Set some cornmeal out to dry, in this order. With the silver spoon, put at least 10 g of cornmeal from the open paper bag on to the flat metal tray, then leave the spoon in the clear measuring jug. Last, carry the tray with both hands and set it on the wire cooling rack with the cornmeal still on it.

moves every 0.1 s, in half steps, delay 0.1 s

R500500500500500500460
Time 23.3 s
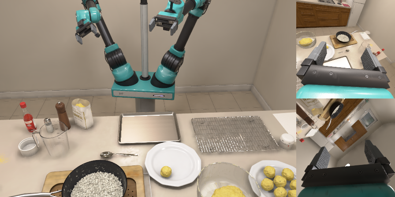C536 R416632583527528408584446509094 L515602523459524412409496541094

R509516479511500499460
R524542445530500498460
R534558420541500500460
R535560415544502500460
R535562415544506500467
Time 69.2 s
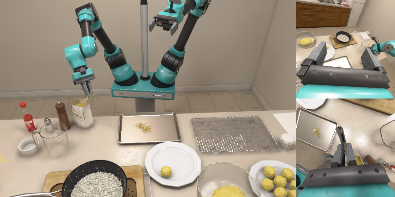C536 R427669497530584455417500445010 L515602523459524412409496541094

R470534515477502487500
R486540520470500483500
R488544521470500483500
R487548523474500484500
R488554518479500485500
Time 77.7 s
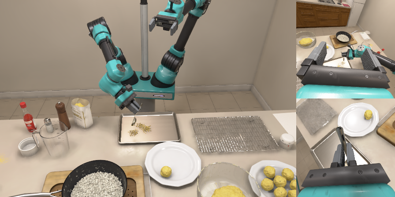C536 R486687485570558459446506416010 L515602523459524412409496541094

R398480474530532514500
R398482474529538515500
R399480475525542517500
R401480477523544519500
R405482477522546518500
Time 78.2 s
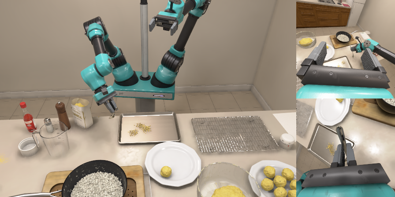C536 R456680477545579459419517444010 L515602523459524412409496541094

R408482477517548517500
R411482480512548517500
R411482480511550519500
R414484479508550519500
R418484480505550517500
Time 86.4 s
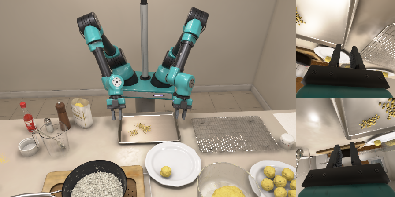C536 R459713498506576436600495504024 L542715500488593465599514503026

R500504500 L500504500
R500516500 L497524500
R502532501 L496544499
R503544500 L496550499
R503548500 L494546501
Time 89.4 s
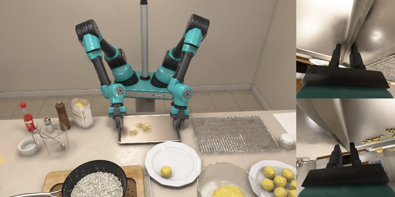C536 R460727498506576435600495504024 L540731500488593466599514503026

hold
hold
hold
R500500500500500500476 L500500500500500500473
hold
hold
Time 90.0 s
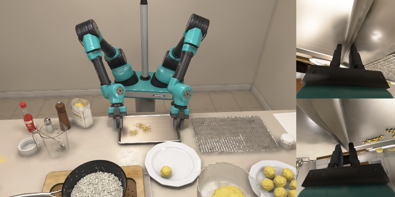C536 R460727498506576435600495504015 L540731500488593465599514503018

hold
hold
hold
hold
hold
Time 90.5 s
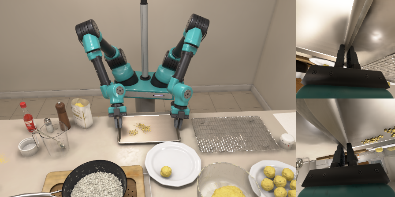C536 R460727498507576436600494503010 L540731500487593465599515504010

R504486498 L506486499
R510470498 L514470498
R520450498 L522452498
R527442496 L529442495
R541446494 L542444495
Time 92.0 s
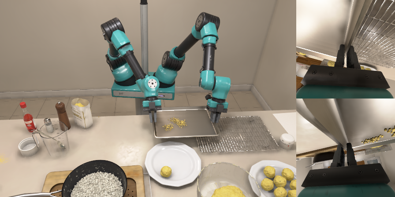C536 R510712492507576436600494504010 L589716494487593465599516504010

R601500486 L602502488
R598502487 L602500488499502494500
R600502488 L602500488
R600500488 L602502488
R598500487 L602502488500502497500
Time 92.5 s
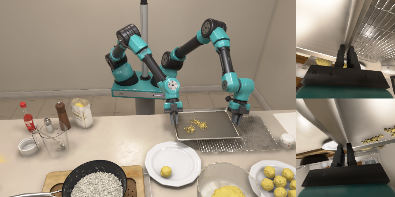C536 R537713488507576436600493504010 L617717490487593465599515504010

R598500487 L602502488
R594502486 L597502488
R584508488 L588508489
R572514491 L576514492
R555522493 L559524494
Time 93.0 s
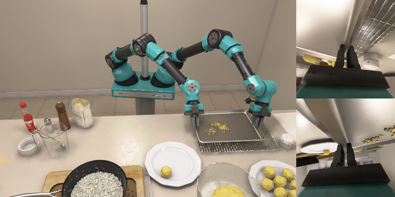C536 R563715485508576436600493504010 L642718487487593465599516504010

R539530493 L543530494
R525528494 L529528495
R515520497 L520518498
L510508500
R498502499
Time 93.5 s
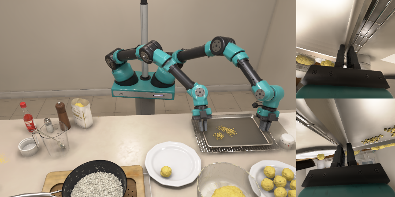C536 R572721484508576436600493504010 L651725486487593465599515504010

hold
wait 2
R496500499 L500500500
R496502499 L500504500
R496506499 L500506500
R496508499 L500508500
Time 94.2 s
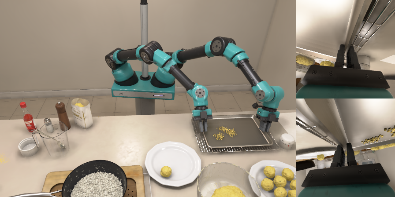C536 R572722484508576436600493504010 L652726486487593465599515505010

R494510498 L498512499
R500500500500500500500 L500500500500500500500
R498500499499500502500 L500500500498500499500
L498500499500502497500
R496500499500500503500
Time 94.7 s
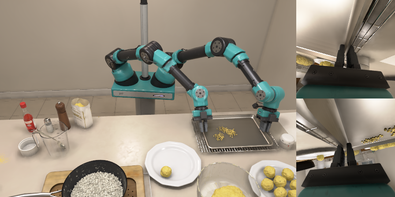C536 R573722484508576436600493505010 L652726486487593466599516505010

hold
hold
R496500499500500503514 L500500500500502497514
L500500500498502496500
hold
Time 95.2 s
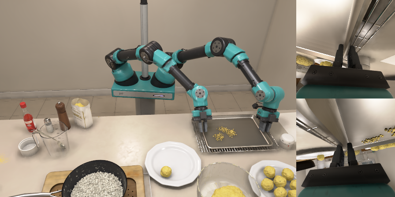C536 R572722484507576436600494504017 L652726486487593466599515505020

R500500500499500502500
hold
hold
R499488504 L500488503
R500474510 L501472506
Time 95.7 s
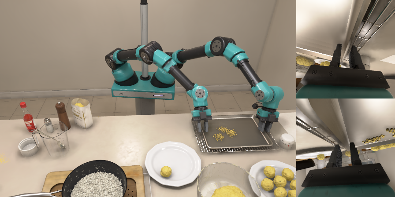C536 R572722484507576436600495504024 L652726486488593465599514504024

R498454519 L498452512
R493442525 L496438517
R483428530 L485428529
R474422533 L474424538
R468416536 L466420545
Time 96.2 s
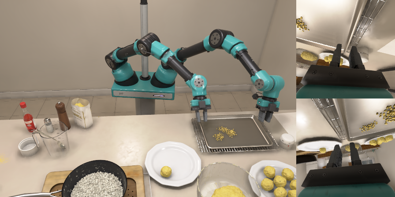C536 R568705491507576435600494504024 L648708493488593465599514504024

R468418536 L464424545
R473434530 L469438539
R481456521 L479458526
R491478508 L488478511
R497492503
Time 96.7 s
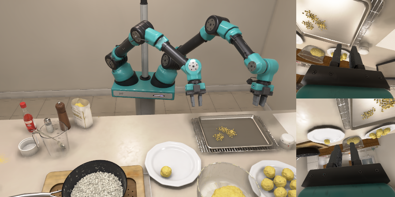C536 R562690498507576435600494504024 L642694501488593465599514504024

L500502500
R500500500
hold
hold
hold
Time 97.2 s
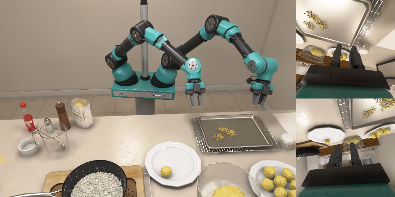C536 R562690498507576435600495504024 L641694501488593465599514504024

hold
hold
hold
hold
hold
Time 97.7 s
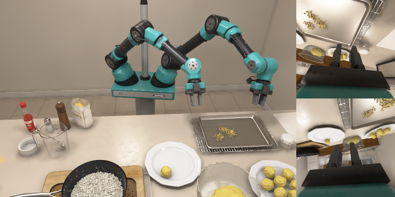C536 R562690498507576435600495504024 L641694501488593465599514504024

done
